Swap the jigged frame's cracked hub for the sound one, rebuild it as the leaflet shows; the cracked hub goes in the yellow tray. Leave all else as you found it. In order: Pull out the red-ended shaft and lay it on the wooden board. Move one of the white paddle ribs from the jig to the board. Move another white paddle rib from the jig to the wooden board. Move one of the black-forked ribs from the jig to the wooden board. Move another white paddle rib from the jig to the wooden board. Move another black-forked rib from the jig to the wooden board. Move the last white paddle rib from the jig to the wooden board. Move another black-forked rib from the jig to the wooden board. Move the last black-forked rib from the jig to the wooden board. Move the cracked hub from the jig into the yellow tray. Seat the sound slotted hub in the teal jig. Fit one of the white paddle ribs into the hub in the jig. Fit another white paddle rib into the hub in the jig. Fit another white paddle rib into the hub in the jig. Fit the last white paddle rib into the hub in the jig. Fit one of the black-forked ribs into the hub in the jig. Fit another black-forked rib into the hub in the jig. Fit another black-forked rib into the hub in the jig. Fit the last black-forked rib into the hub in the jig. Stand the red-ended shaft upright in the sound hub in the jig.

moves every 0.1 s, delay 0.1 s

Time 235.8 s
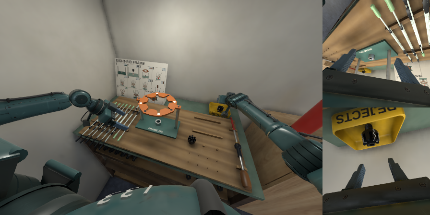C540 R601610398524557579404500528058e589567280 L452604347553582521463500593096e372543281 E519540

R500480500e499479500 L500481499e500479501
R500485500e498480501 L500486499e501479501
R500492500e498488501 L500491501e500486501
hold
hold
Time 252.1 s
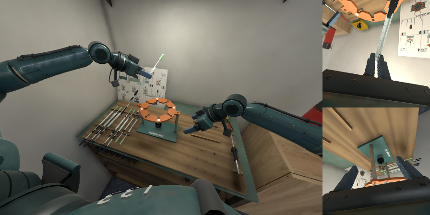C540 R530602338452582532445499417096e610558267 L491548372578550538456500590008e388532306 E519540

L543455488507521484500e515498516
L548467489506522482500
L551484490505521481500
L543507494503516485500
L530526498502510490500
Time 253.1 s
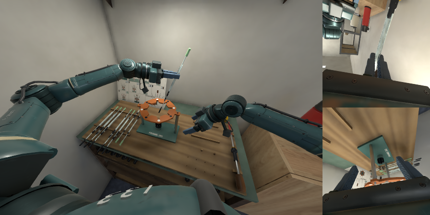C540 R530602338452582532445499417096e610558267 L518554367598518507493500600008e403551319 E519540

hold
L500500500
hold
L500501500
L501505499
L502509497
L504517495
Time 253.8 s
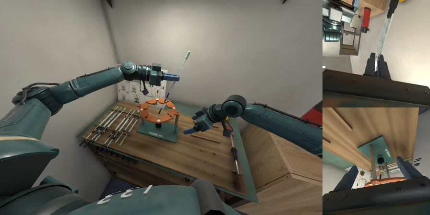C540 R530602338452582532445499417096e610558267 L518557366598518507493500600008e403553319 E519540

L504524494499500499500
L503527495
L502524498
L501519499
L501514500
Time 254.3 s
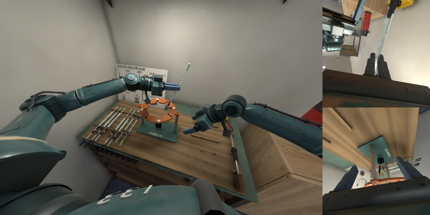C540 R530602338452582532445499417096e610558267 L520568364598517506493501600008e404560318 E519540

L500509500
L500507500e501509498
L500504500
hold
L500500500
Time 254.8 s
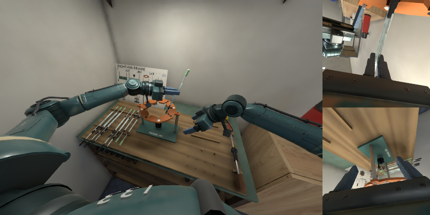C540 R530602338452582532445499417096e610558267 L520572364598517507493501600008e404563317 E519540

hold
L500501500
L500504500
L501507500500500502500
L505509501500500504500
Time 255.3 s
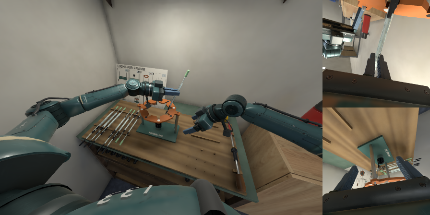C540 R530602338452582532445499417096e610558267 L520574364598518506493501600008e405563317 E519540

L508508501500500505500
L508507501500500505500
L505506502500499504518
L503504502
hold
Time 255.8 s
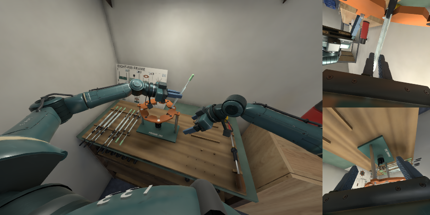C540 R530602338452582532445499417096e610558267 L523577365596525507492501600021e407561320 E519540

L501500499
hold
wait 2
L496497500
L489493500
L479489500500499501500
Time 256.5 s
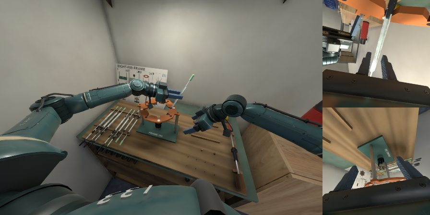C540 R530602338452582532445499417096e610558267 L522576364596525507493501600026e405560319 E519540

L471487503501497502500
L466492509500493504500
L464500516499489506500e477479487
L459507524498484509500
L453512529497480511500
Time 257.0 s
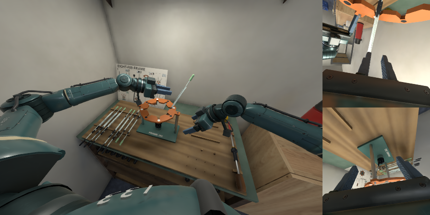C540 R530602338452582532445499417096e610558267 L505573370592533520479500598026e394551312 E519540

L449517531495479513500
L448520529494479513496
L448523525493479512500
L448526521492479512500
L447529517491481512500
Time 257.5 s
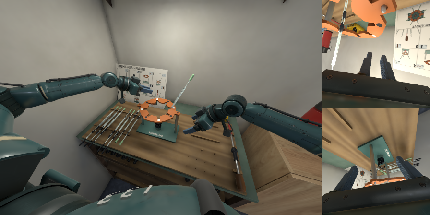C540 R530602338452582532445499417096e610558267 L477584385568556547443500582022e386544306 E519540

L447531512490482511500e493497492
L448533508489483510500e494497493
L449534505489484509500e495499494
L449535503489486508500
L449534502490486508500
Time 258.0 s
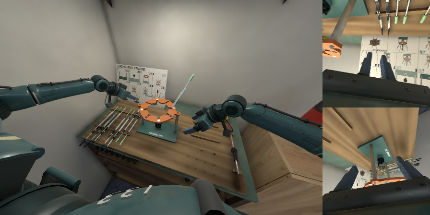C540 R530602338452582532445499417096e610558267 L449601390539576552420500560022e383543302 E519540

L449534499490486507500
L451533498490487506500
L452533497490488505500
L456533497491489504500
L465531499492491503500
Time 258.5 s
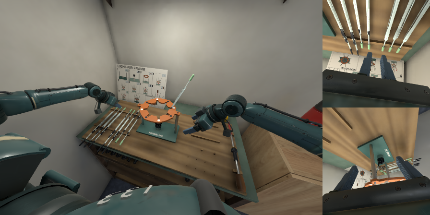C540 R530602338452582532445499417096e610558267 L422619389518588543408500539022e382546301 E519540

L475527501494494502500
L488521504497497502500
L497514505
L501507503
L500502501e502496503
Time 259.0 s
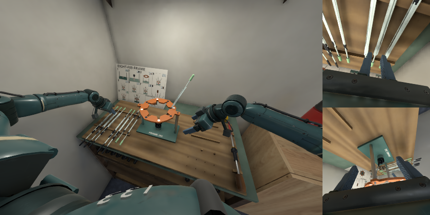C540 R530602338452582532445499417096e610558267 L413631390512592538405500532022e386549304 E519540

Le501497502
hold
hold
L501504502
L501509504
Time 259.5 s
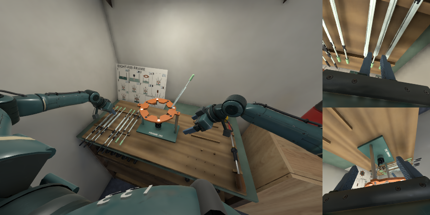C540 R530602338452582532445499417096e610558267 L413631391512592538405499532022e386548305 E519540

L502514507500499499500
L502517508
L503514506
L501508504500500500478
L500504502
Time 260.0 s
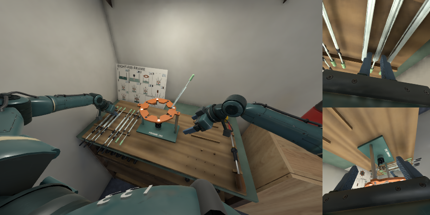C540 R530602338452582532445499417096e610558267 L414639394513592538405500531021e390552309 E519540

L501502501
hold
hold
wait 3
L500500500
L500495500
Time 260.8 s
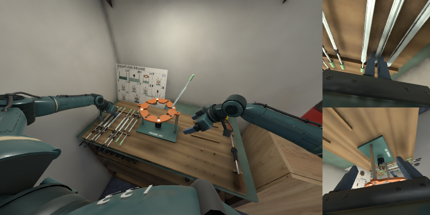C540 R530602338452582532445499417096e610558267 L415639394513592538405500531008e391552309 E519540

L500488500
L501477500
L503468501501500500500
L507464503503499499500
L512465505504498498500
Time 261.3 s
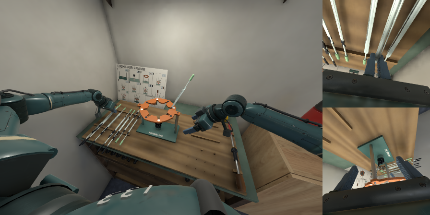C540 R530602338452582532445499417096e610558267 L415628395513591539405500531008e387548306 E519540

L515466506505497498500
L516468506505497498500e497488498
L513476505504498499500e500491501
L509485504503499499500
L505493502
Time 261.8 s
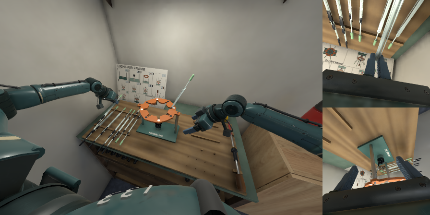C540 R530602338452582532445499417096e610558267 L423612398513587547404500527008e386543305 E519540

hold
L500500500
hold
L500500500
L503496500501499500500
L508489501502499500500
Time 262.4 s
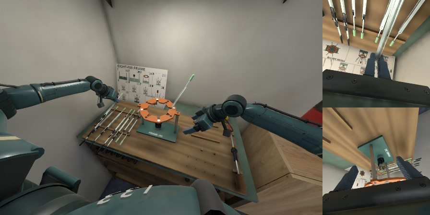C540 R530602338452582532445499417096e610558267 L424610398514586549403501526008e386543305 E519540

L514478504505498500500
L520468506507496499500
L527459506509495498500
L531453506510495498500
L533450506511495498500
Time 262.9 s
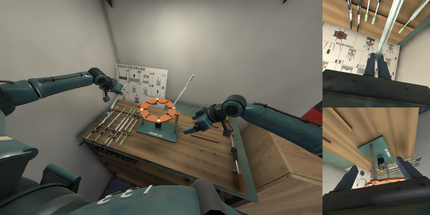C540 R530602338452582532445499417096e610558267 L436592401511578561402499519008e386540306 E519540

L533450505512494498500
L532450504512494498500e510488510
L533450502512494498500e513485512
L533451500512494499500
L534452499512494499500
